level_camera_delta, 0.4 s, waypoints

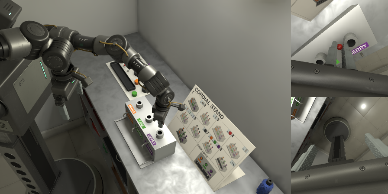R -248 661 607, 0 100 0, -21 0 -98, 110. L 77 993 780, 0 100 0, -38 0 -93, 12. Base. Camera 1171, 0 72 69, 100 0 0

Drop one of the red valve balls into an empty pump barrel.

R500500501 L497504486501499500488 B500500500
